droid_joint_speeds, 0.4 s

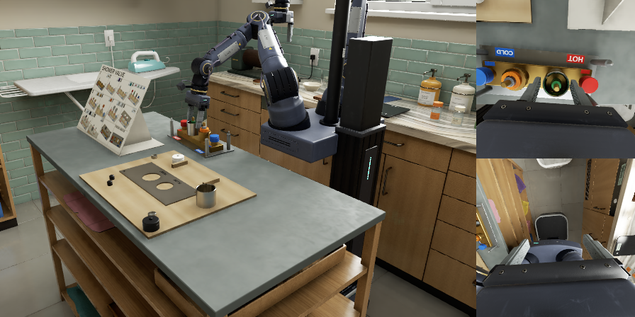R joints -42 10 -3 90 -15 92 39, 348 -81 367, 0 0 -100, 0 -100 0, 110. L joints -35 67 -96 122 67 51 -1, 338 401 74, 2 20 -98, 100 -7 1, 59. Torso joints 561. Base. Camera -947 1272 563, 70 -60 -38, -65 -76 1

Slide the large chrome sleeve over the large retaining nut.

[0.00, 0.00, 0.00, -0.02, 0.00, 0.01, 0.00, 0.00, 0.04, -0.29, -0.42, -0.10, -0.38, 0.27, -0.13, 0.46, -0.004, 0.000, 0.000, 0.000]
